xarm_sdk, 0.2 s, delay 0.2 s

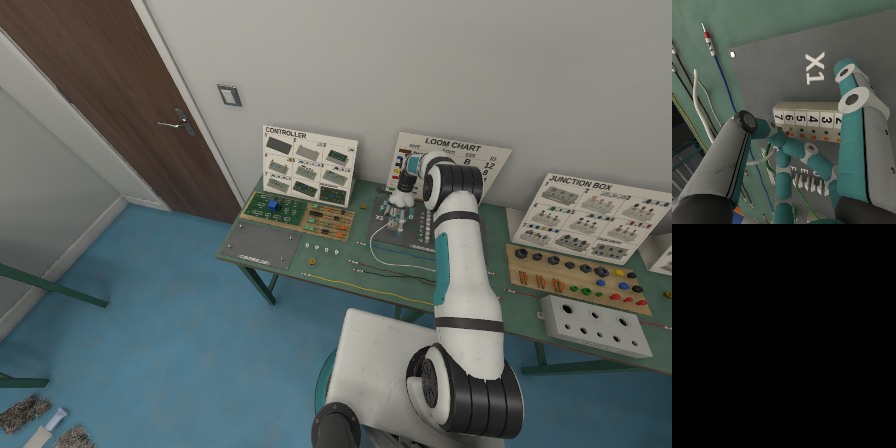R 641 105 903, -36 -1 -93, 44 -89 -16, 1, tips 0 -8 132, 89 -29 145, 4 4 129, -7 9 134, -89 -29 145. Base. Camera 12 205 1760, 53 14 -83, 25 -97 0
arm.set_servo_cartesian([641.2, 104.5, 903.4, -170.6, 19.0, 29.4])
arm.set_gripper_position(4)
arm.move_thumb(0.0, -7.9, 132.2)
arm.move_index(89.4, -29.2, 145.3)
arm.move_middle(4.4, 3.9, 129.2)
arm.move_ring(-7.2, 8.8, 133.5)
arm.move_little(-89.0, -28.7, 144.8)
base.move(0.0, 0.0, 0.0)

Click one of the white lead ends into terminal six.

arm.set_servo_cartesian([645.4, 105.6, 901.9, -170.7, 18.7, 29.4])
arm.set_gripper_position(0)
arm.move_thumb(0.0, 0.6, 124.8)
arm.move_index(89.3, -29.1, 145.4)
arm.move_middle(1.0, 1.3, 126.4)
arm.move_ring(-0.3, -0.2, 125.5)
arm.move_little(-89.5, -28.9, 144.3)
base.move(0.0, -0.2, 0.0)
